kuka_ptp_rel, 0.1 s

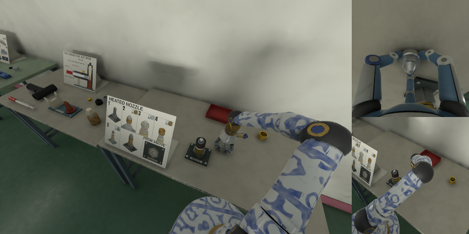R joints 39 57 52 101 -57 52 -119, 537 -18 16, 0 1 -100, -93 37 0, 38, tips 0 -27 145, 23 14 146, -24 13 145. Torso joints 575. Base. Camera 20 167 751, 69 14 -71, 20 -98 0

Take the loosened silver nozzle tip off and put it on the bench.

GRIP(23.2)
SET_thumb({thumb_x 0.0, thumb_y -6.9, thumb_z 5.0})
SET_index({index_x 8.5, index_y 4.5, index_z 8.5})
SET_middle({middle_x -8.0, middle_y 4.6, middle_z 8.5})
